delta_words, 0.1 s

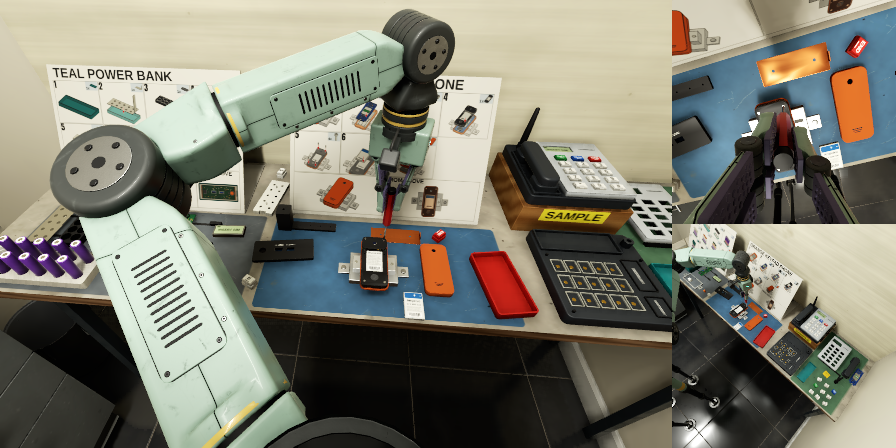R 96 377 436, 0 100 0, 93 0 -36, 13. Base. Head 4 45. Camera 1320, 0 71 70, 100 0 0

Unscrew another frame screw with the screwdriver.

R down 3 ccw 12 close 12 B500500500 E499500
